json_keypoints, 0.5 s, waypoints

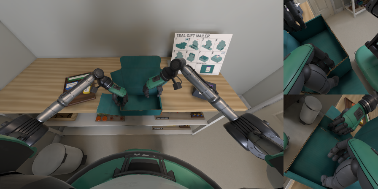R 433 -47 113, -1 -7 -100, -2 100 -7, 45, tips 15 17 124, 21 77 125, 4 76 126, -13 77 121, -28 79 109. L 396 142 51, -28 -1 -96, 0 100 -1, 8, tips 16 -27 123, 21 -52 124, 4 -48 122, -13 -52 121, -28 -55 110. Base. Head 2 50. Camera 101 3 561, 60 3 -80, 4 -100 0
{"right": {"points": [433.6, -38.5, 232.3, 433.6, -79.4, 115.0, 432.0, -14.9, 110.3], "thumb": [15.3, 17.0, 123.9], "index": [20.7, 76.9, 125.4], "middle": [3.9, 76.4, 125.7], "ring": [-12.6, 77.1, 121.3], "little": [-27.8, 79.1, 109.5]}, "left": {"points": [429.1, 143.5, 165.8, 395.7, 155.8, 50.4, 395.8, 127.7, 50.7], "thumb": [15.8, -27.1, 123.3], "index": [21.4, -52.2, 124.0], "middle": [3.7, -48.0, 122.3], "ring": [-12.9, -52.4, 121.4], "little": [-27.7, -54.9, 109.6]}, "base": [0.0, 0.0, 0.000], "head": [0.043, 0.873]}

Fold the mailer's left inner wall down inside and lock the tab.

{"right": {"points": [431.2, -7.7, 157.3, 432.8, -49.3, 40.2, 430.2, 15.0, 35.1], "thumb": [15.4, 17.8, 123.6], "index": [20.8, 77.0, 125.3], "middle": [4.2, 77.3, 126.3], "ring": [-12.6, 77.5, 121.1], "little": [-27.8, 79.3, 109.5]}, "left": {"points": [406.4, 233.8, 255.4, 389.3, 234.1, 132.0, 397.0, 169.4, 149.2], "thumb": [15.2, -14.6, 124.3], "index": [21.4, -77.2, 125.1], "middle": [3.6, -76.4, 125.1], "ring": [-13.0, -76.9, 121.2], "little": [-27.2, -79.3, 109.3]}, "base": [0.1, 0.0, 0.000]}
